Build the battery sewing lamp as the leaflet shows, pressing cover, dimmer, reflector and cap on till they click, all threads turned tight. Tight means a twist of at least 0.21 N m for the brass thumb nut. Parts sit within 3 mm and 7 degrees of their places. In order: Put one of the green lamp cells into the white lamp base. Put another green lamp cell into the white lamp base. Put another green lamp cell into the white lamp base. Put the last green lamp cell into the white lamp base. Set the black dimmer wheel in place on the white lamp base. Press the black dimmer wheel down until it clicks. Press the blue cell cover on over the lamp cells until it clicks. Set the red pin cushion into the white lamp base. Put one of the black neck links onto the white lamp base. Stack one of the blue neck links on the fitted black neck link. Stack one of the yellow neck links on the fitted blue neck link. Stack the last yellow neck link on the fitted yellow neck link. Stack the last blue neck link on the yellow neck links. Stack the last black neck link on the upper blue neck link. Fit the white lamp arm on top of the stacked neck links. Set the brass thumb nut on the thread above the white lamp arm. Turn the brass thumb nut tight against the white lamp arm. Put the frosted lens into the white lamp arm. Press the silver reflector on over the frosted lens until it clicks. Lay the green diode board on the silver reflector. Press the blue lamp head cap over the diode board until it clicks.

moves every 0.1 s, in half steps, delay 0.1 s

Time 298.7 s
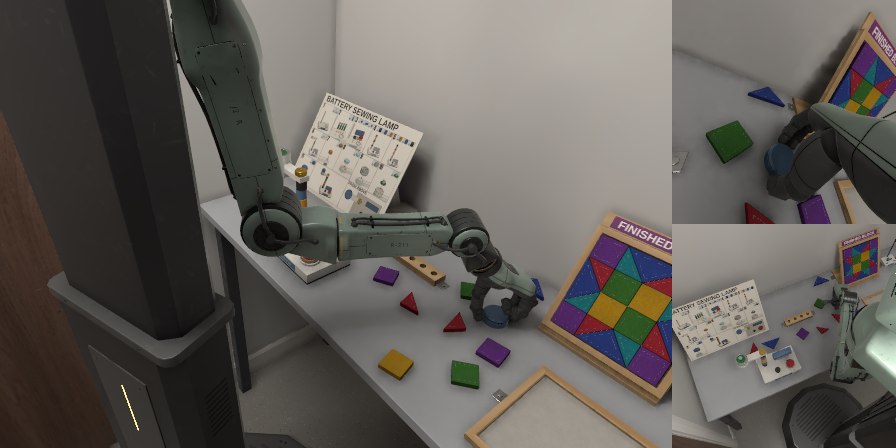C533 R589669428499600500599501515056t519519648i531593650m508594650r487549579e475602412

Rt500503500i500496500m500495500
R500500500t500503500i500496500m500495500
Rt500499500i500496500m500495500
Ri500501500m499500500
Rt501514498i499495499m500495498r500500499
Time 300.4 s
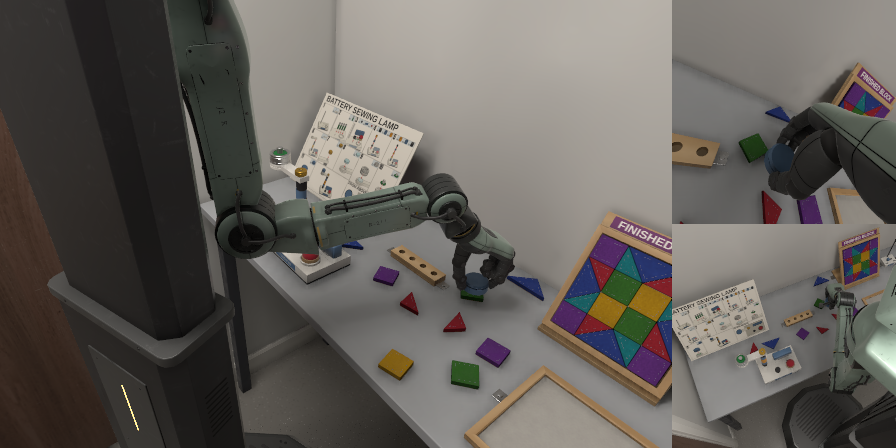C533 R573650440501600500595499532044t519524648i531587650m508588649r487550569e459603411

R412438565501472502500r500501499
R412438565501472502500
R410438565501472502500
R410438567501472502500
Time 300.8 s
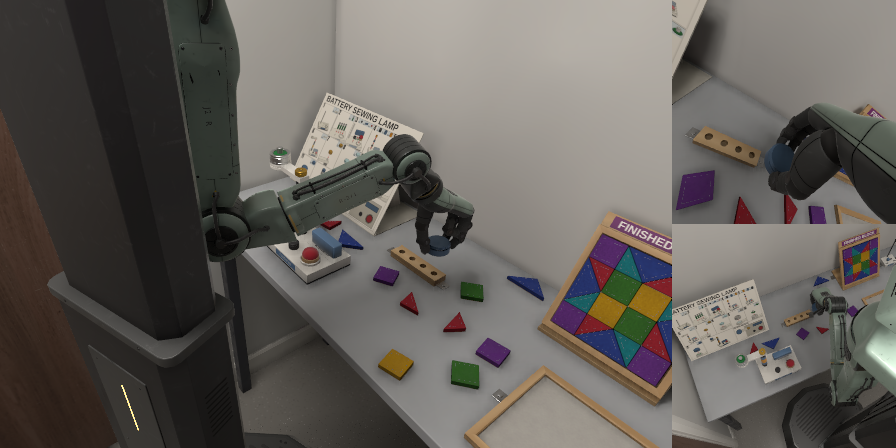C533 R556638453501600500587499549044t519524648i531587650m508588649r487551567e452603409

R410440567501472502500
R410446567501470502500
R412452567500470502500
R412458567499472504500
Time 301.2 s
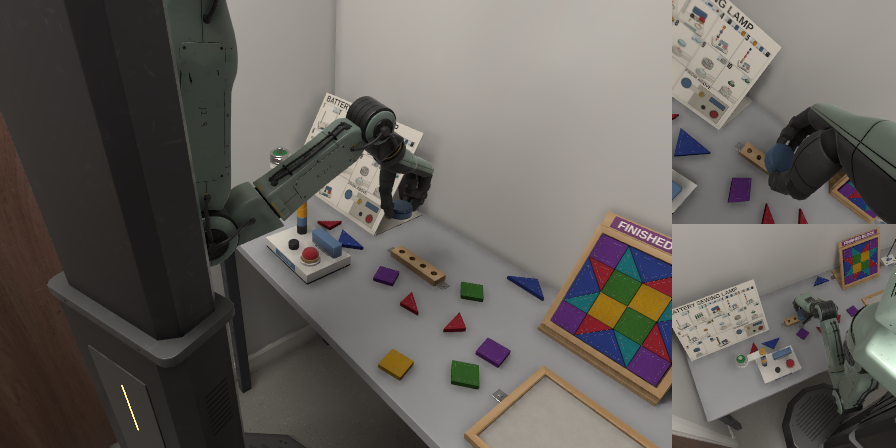C533 R536624467501600500575499566044t519524648i531587650m508588649r487552567e448602404

R412464567501472504500
R412470565501472502500
R412474565501472502500
R414478566501472502500
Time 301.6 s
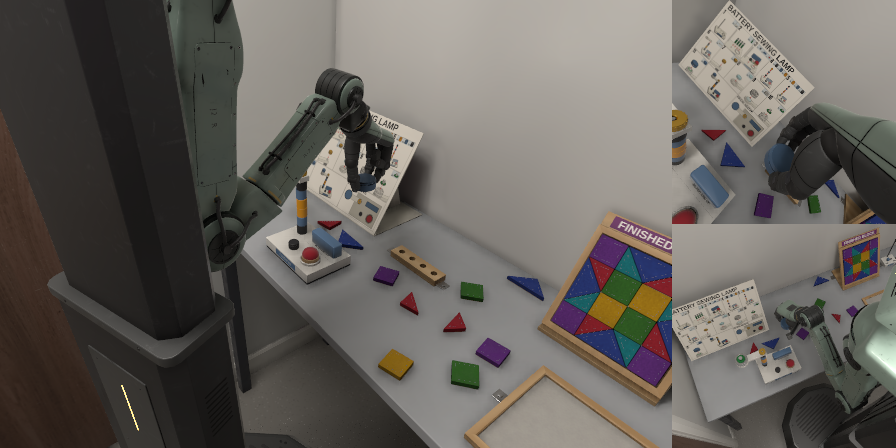C533 R516616482501600499559500580044t519524648i531587650m508588649r487552567e451602401

R415482564501474502500
R415482564501474502500
R414482566501472502500t504536489i497480495
R414484566501472502500
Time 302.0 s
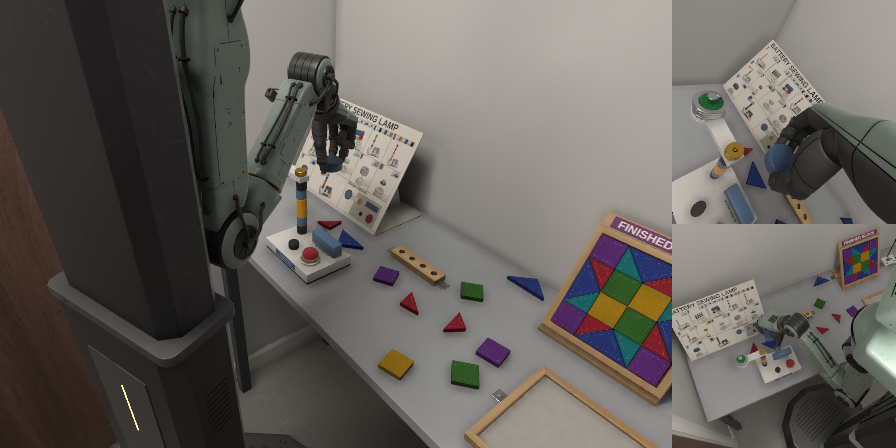C533 R497611496501600499542500591044t519524648i531587650m508588649r487552567e457603403

R412482565501472502500
R412482565501474502500
R418486560501474502500
R437500549501480502500
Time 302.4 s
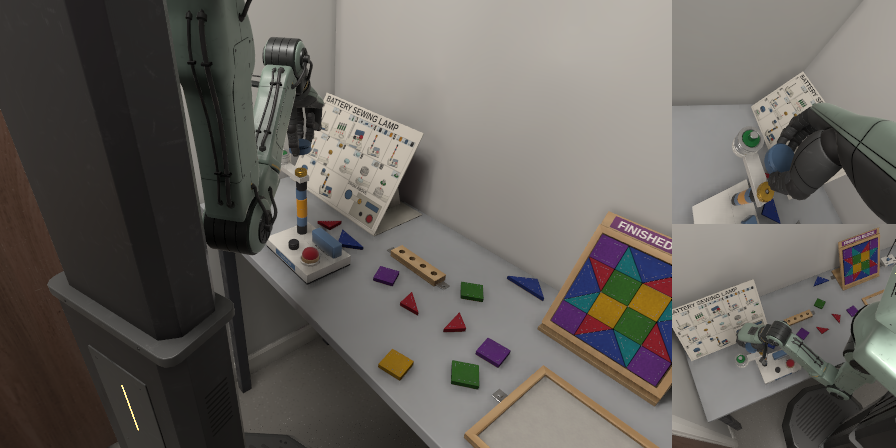C533 R478607510501600500522500597045t519524648i531588650m507588649r487552567e461603413

R457516533500486502500
R477514517
R493504504501498502500
R500500500
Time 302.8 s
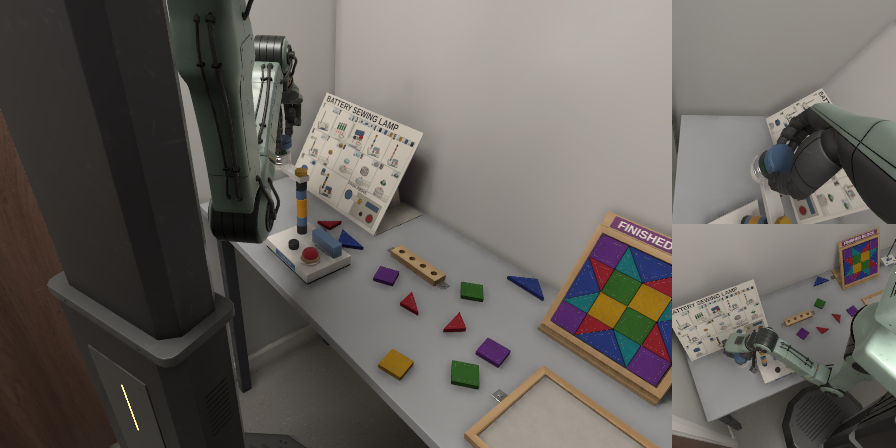C533 R468609517501600499511501599045t519524648i531588650m507588649r487552567e461603419

hold
hold
R500504500501500502500
R498506500501500504500
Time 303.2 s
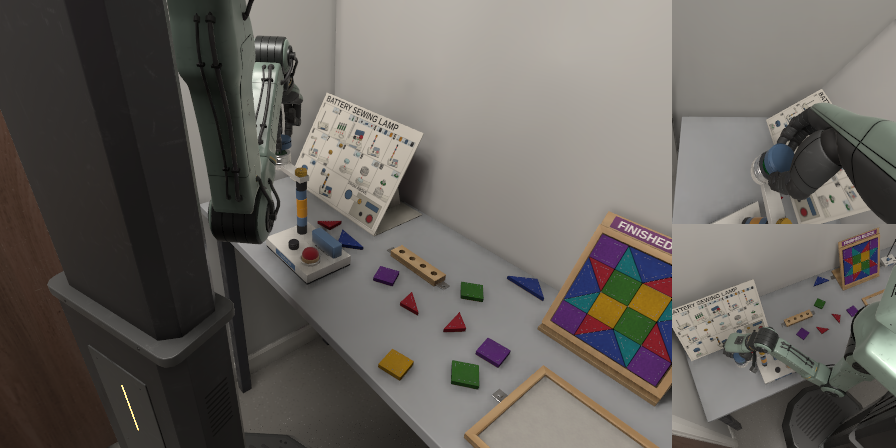C533 R468609518500600500511500599045t519524648i531588650m507588649r487552567e461603418

R499510498
R500514498
R500516500
R498516500
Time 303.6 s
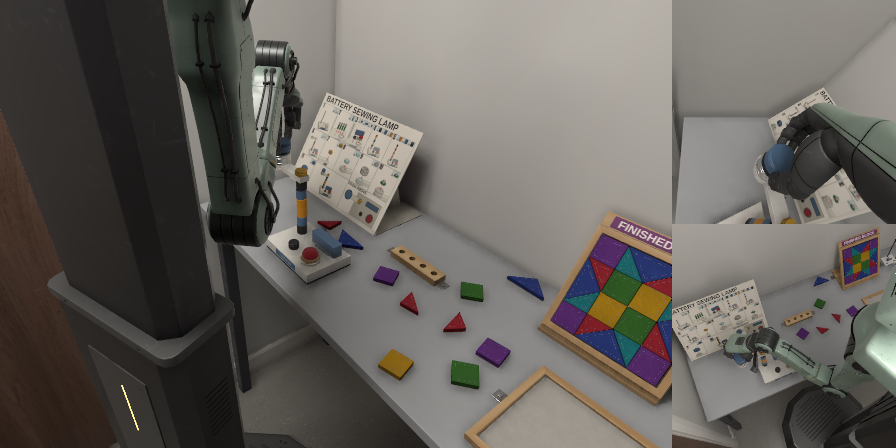C533 R467611517498600500511500599045t519524648i531588650m507588649r487552567e461603416

R498514500
R500516500
R500522500500500500500
R500528500
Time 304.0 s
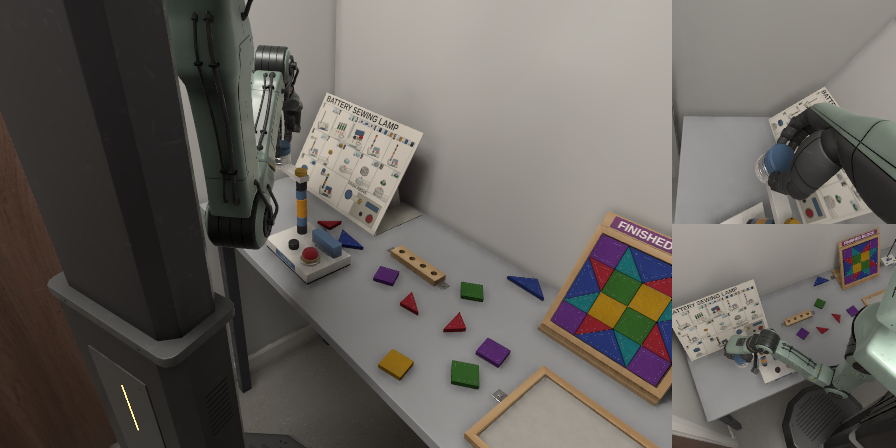C533 R467613517498600501511499599044t519524648i531587650m507588649r487552567e461603415

R500532500i498482496
R498536500
hold
R500534498
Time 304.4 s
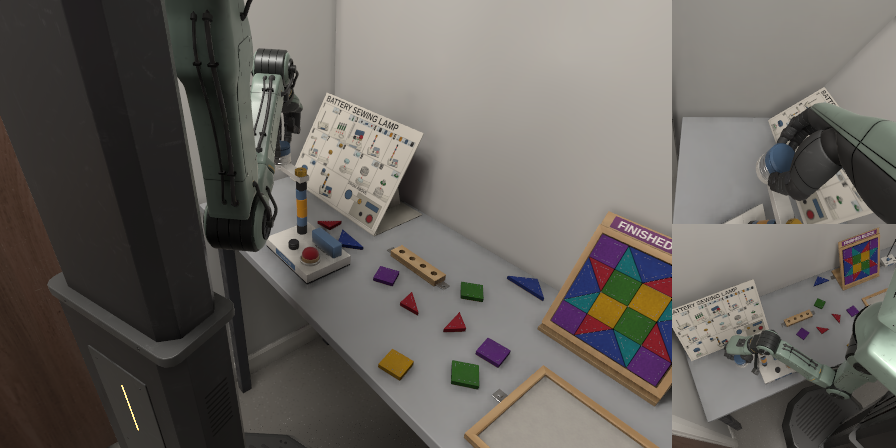C533 R467614518498600503511497599044t519524648i531587649m507587649r487552567e461603413

hold
hold
R501524496
R501514496
R500506498
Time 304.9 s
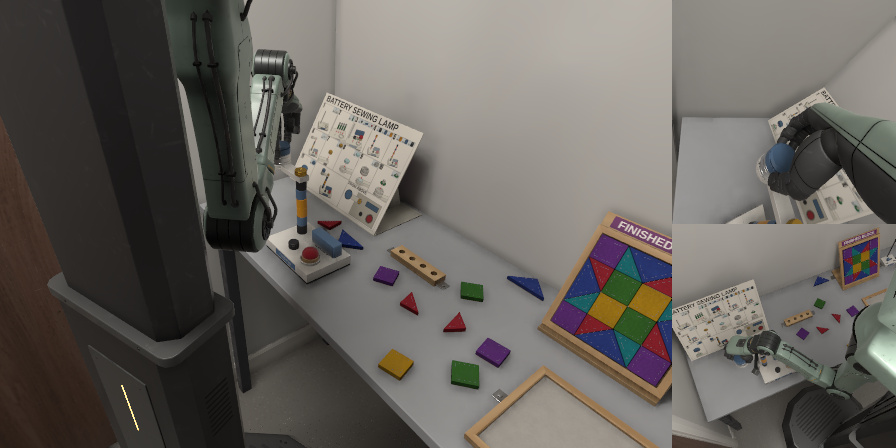C533 R467614517498600503511497599044t519524648i531587649m507587648r487552567e461603413

R498500500
R499498498
hold
hold
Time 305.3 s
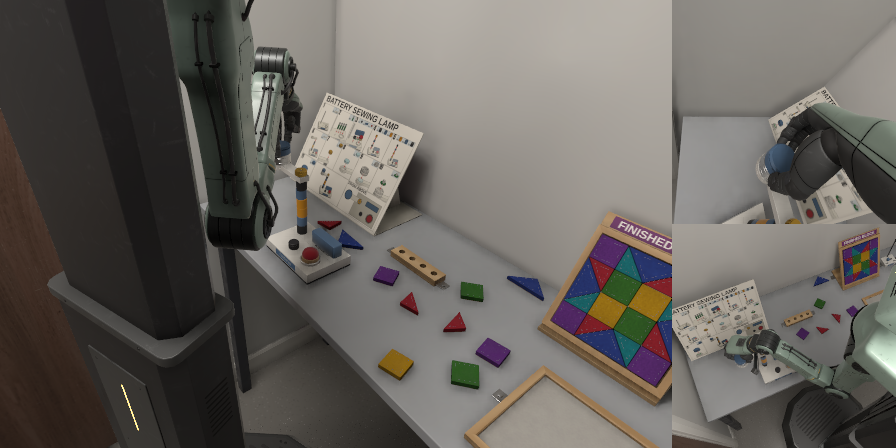C533 R467613517498600502511499599045t519523648i531587649m507587649r487552567e461603414

R500498500
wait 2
Rt501520496i499491498m500491498
Rt500501500i500499500m500499500
R499500498t500499500i500501500m500501500
R499502498
Rt500500499i500501500m500501500
R500500500i500501500
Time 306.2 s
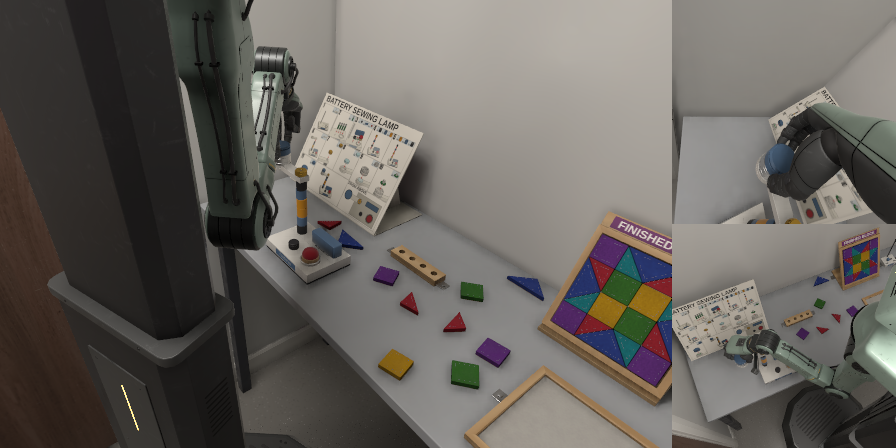C533 R467613517498600501511499599049t519521648i531589650m507589649r487552567e461603414

R500496500t500495500i500504500m500504500r500500501
R500490500t500491500i500509500m501509500r500498506
R500474500t500490500i500511500m501514500r500497508
R500456500t500491500i500511500m501512500r500497508
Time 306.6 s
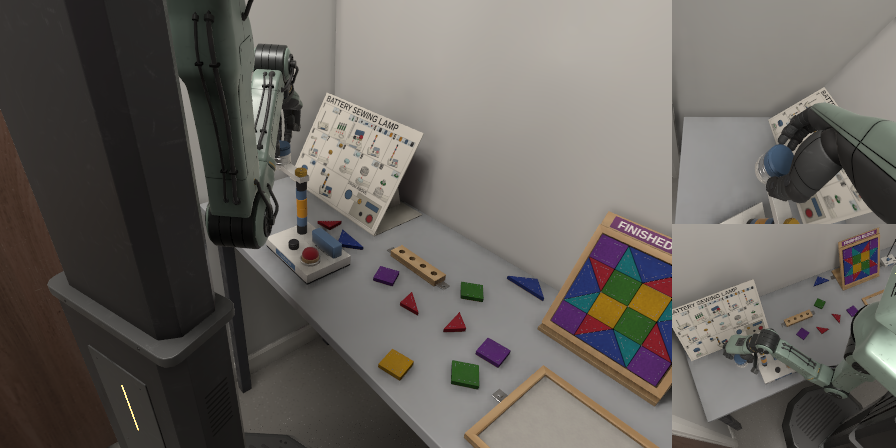C533 R467611517498600501511499599062t519515648i531595650m508596649r487550571e461603415

R500434500t500495500i500506500m500506500r500499506
R500420500m500500501r500500504
R500428500
R500448500m500499500
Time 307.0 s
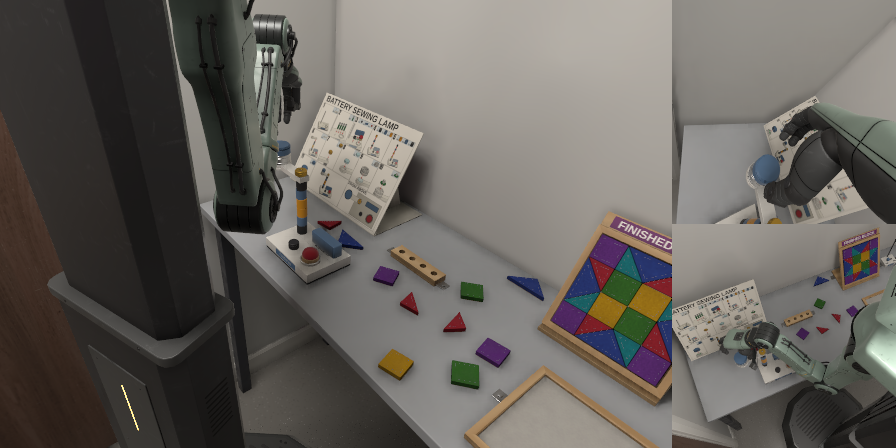C533 R467597517498600501511499599076t519509648i531603650m508604650r487548578e462602425

R500472500t500501501r500500501
hold
hold
hold
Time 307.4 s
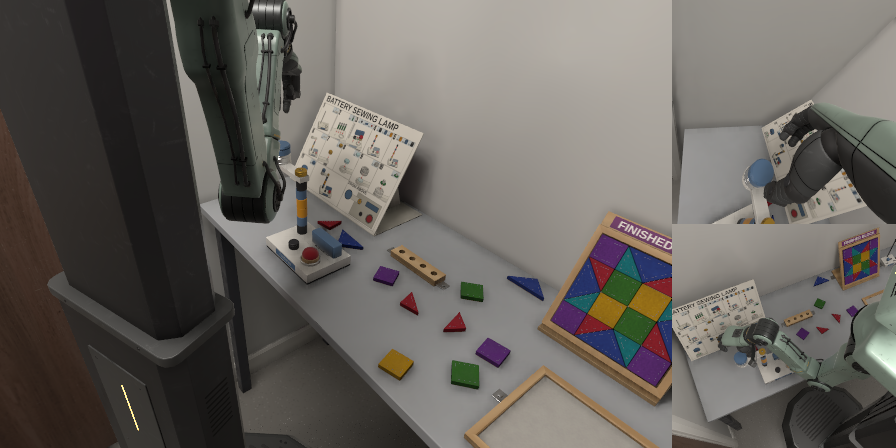C533 R467591517498600501511499599075t519509649i531603650m508603650r487548580e463601432

hold
hold
hold
hold
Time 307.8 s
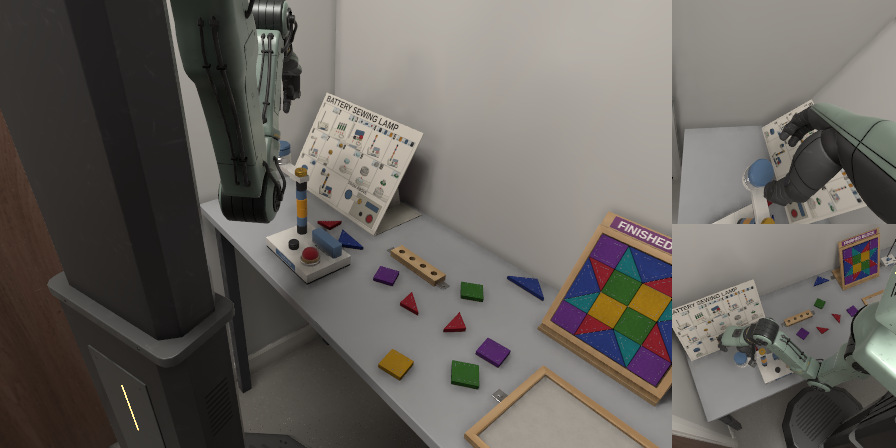C533 R467591517498600501511499599075t519509649i531603650m508603650r487548580e463601432

hold
hold
hold
hold
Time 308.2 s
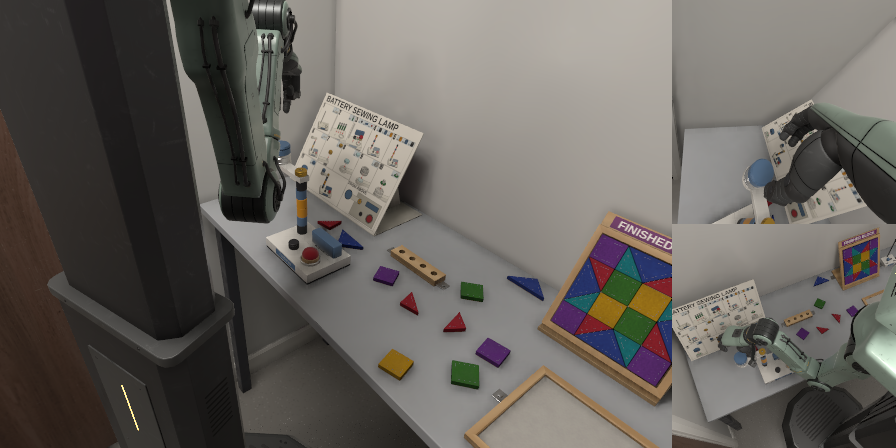C533 R467591517498600501511499599075t519509649i531603650m508603650r487548580e463601432

done
